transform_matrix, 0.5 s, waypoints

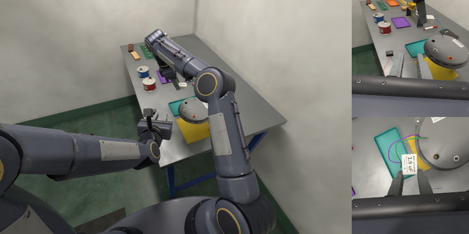R 623 -189 216, -9 -36 -93, -97 23 1, 27. L 444 -70 227, 85 -36 -37, -39 -92 0, 25. Camera 47 -20 700, 61 -17 -77, -27 -96 0
right matrix: -0.215 -0.972 -0.093 0.623 -0.903 0.234 -0.361 -0.189 0.372 0.007 -0.928 0.216; gripper: 0.027
left matrix: 0.345 -0.393 0.853 0.444 -0.146 -0.920 -0.365 -0.070 0.927 0.002 -0.375 0.227; gripper: 0.025

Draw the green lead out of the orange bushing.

right matrix: 0.106 -0.994 0.040 0.670 -0.921 -0.114 -0.372 -0.179 0.374 0.003 -0.927 0.173; gripper: 0.000
left matrix: 0.345 -0.390 0.854 0.440 -0.146 -0.921 -0.361 -0.046 0.927 0.000 -0.374 0.231
